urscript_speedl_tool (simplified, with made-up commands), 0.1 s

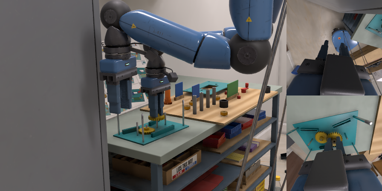R 30 391 1323, 0 100 0, 69 0 73, 16. L -66 277 1004, 0 100 0, 52 0 86, 39. Base. Camera 451, -1 24 97, 100 4 0

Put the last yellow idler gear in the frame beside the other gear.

right: speedl(in_tool([-0.009, 0.003, 0.022, 0.00, 0.00, 0.00]), a=5)
right: rq_move(255)
left: speedl(in_tool([0.000, 0.000, 0.000, 0.00, 0.00, 0.00]), a=5)
left: rq_move(150)
set_base([0.000, 0.000, 0.00])
